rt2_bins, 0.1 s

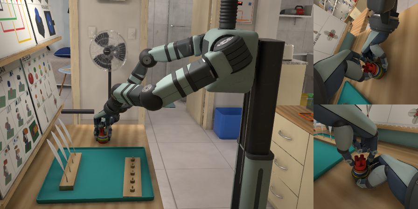R 546 -117 814, -15 70 -70, 98 21 -1, 25, tips 12 14 104, 12 64 105, 6 38 53, -9 37 47. L 544 -108 853, 2 0 -100, -86 51 -1, 12, tips 7 -23 105, 18 -57 106, 6 -38 58, -9 -35 52. Base. Camera 325 1257 1364, -1 -96 -27, -100 0 4

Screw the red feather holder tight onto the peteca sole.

0 128 128 128 128 128 128 224 128 128 128 128 128 128 128 128 128 128 128 128 128 128 128 128 128 128 255 127 127 128 128 128 128 128 128 128 128 128 128 128 128 128
